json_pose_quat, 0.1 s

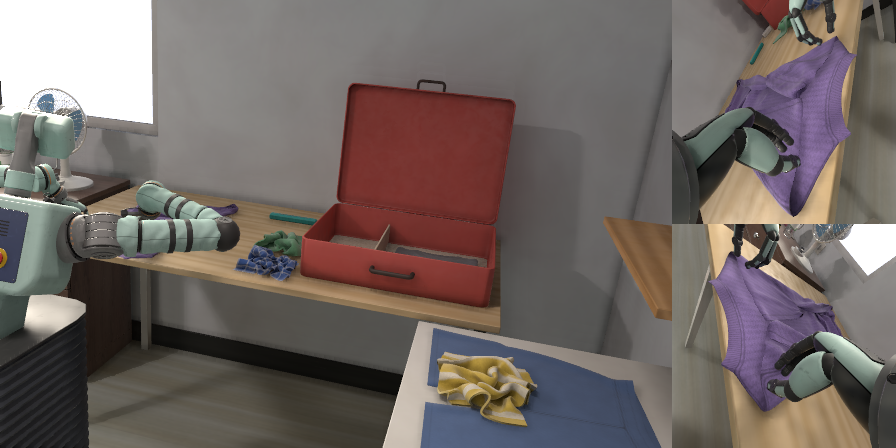R 496 -127 51, 0 0 -100, 78 62 0, 16, tips 13 25 104, 18 53 105, 3 53 105. L 493 106 52, 0 0 -100, -79 61 0, 15, tips 12 -26 105, 18 -53 105, 3 -53 106. Base. Camera -1121 -1122 748, 93 22 -31, 26 -96 8
{"right": {"position": [0.496, -0.127, 0.051], "rotation": [0.000, -0.434, -0.901, 0.000], "gripper": 0.016, "thumb": [0.013, 0.025, 0.104], "index": [0.018, 0.053, 0.105], "middle": [0.003, 0.053, 0.105]}, "left": {"position": [0.493, 0.106, 0.052], "rotation": [0.000, -0.442, 0.897, 0.001], "gripper": 0.015, "thumb": [0.012, -0.026, 0.105], "index": [0.018, -0.053, 0.105], "middle": [0.003, -0.053, 0.106]}, "base": [0.000, 0.000, 0.000]}

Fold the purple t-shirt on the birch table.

{"right": {"position": [0.526, -0.134, 0.062], "rotation": [0.001, -0.469, -0.883, 0.000], "gripper": 0.020, "thumb": [0.013, 0.023, 0.104], "index": [0.018, 0.055, 0.105], "middle": [0.003, 0.055, 0.105]}, "left": {"position": [0.523, 0.116, 0.063], "rotation": [-0.001, -0.477, 0.879, 0.001], "gripper": 0.021, "thumb": [0.012, -0.023, 0.105], "index": [0.018, -0.056, 0.105], "middle": [0.003, -0.056, 0.106]}}
